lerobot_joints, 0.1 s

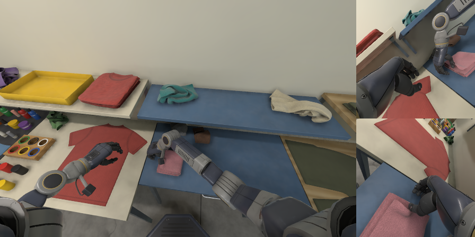R joints -16 34 -33 54 38 -59 -43, 452 124 837, -2 -10 -99, 19 98 -10, 30, tips 15 24 124, 21 70 126, 4 69 125, -12 70 121, -27 72 109. L joints -63 -64 58 114 101 -22 -56, 389 281 1001, 37 -20 -91, -80 43 -42, 20, tips 15 -29 124, 21 -65 126, 4 -65 125, -13 -65 122, -28 -66 109. Torso joints 707. Base. Head 0 48. Camera 111 2 1566, 67 0 -75, 0 -100 0
{"right_j1.pos": -16.4, "right_j2.pos": 33.8, "right_j3.pos": -32.9, "right_j4.pos": 54.1, "right_j5.pos": 38.3, "right_j6.pos": -59.4, "right_j7.pos": -42.9, "right_grip.pos": 31, "right_thumb_x.pos": 15.3, "right_thumb_y.pos": 24.3, "right_thumb_z.pos": 124.2, "right_index_x.pos": 21.2, "right_index_y.pos": 69.5, "right_index_z.pos": 125.6, "right_middle_x.pos": 4.2, "right_middle_y.pos": 69.3, "right_middle_z.pos": 125.1, "right_ring_x.pos": -12.4, "right_ring_y.pos": 69.7, "right_ring_z.pos": 121.4, "right_little_x.pos": -27.5, "right_little_y.pos": 71.7, "right_little_z.pos": 109.0, "left_j1.pos": -62.6, "left_j2.pos": -64.0, "left_j3.pos": 58.1, "left_j4.pos": 114.5, "left_j5.pos": 100.7, "left_j6.pos": -21.6, "left_j7.pos": -55.7, "left_grip.pos": 21, "left_thumb_x.pos": 14.9, "left_thumb_y.pos": -29.4, "left_thumb_z.pos": 124.3, "left_index_x.pos": 20.8, "left_index_y.pos": -64.5, "left_index_z.pos": 125.5, "left_middle_x.pos": 3.7, "left_middle_y.pos": -64.7, "left_middle_z.pos": 125.1, "left_ring_x.pos": -12.5, "left_ring_y.pos": -64.7, "left_ring_z.pos": 121.7, "left_little_x.pos": -27.8, "left_little_y.pos": -66.4, "left_little_z.pos": 109.5, "t1.pos": 706.9, "forward.pos": 0.0, "left.pos": 0.0, "turn_left.pos": 0.0, "pan.pos": -0.1, "tilt.pos": 48.1}

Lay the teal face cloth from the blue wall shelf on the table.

{"right_j1.pos": -16.4, "right_j2.pos": 33.8, "right_j3.pos": -32.9, "right_j4.pos": 54.2, "right_j5.pos": 38.2, "right_j6.pos": -59.4, "right_j7.pos": -42.9, "right_grip.pos": 32, "right_thumb_x.pos": 15.3, "right_thumb_y.pos": 24.4, "right_thumb_z.pos": 124.2, "right_index_x.pos": 21.3, "right_index_y.pos": 70.2, "right_index_z.pos": 125.0, "right_middle_x.pos": 4.1, "right_middle_y.pos": 69.8, "right_middle_z.pos": 125.0, "right_ring_x.pos": -12.9, "right_ring_y.pos": 69.7, "right_ring_z.pos": 121.3, "right_little_x.pos": -27.4, "right_little_y.pos": 71.7, "right_little_z.pos": 108.9, "left_j1.pos": -62.6, "left_j2.pos": -64.0, "left_j3.pos": 58.1, "left_j4.pos": 114.5, "left_j5.pos": 100.7, "left_j6.pos": -21.6, "left_j7.pos": -55.7, "left_grip.pos": 21, "left_thumb_x.pos": 15.3, "left_thumb_y.pos": -29.4, "left_thumb_z.pos": 124.3, "left_index_x.pos": 21.0, "left_index_y.pos": -65.3, "left_index_z.pos": 125.5, "left_middle_x.pos": 4.2, "left_middle_y.pos": -65.3, "left_middle_z.pos": 125.2, "left_ring_x.pos": -12.5, "left_ring_y.pos": -64.7, "left_ring_z.pos": 121.7, "left_little_x.pos": -28.2, "left_little_y.pos": -65.8, "left_little_z.pos": 109.7, "t1.pos": 706.9, "forward.pos": 0.0, "left.pos": 0.0, "turn_left.pos": 0.0, "pan.pos": -0.2, "tilt.pos": 48.2}
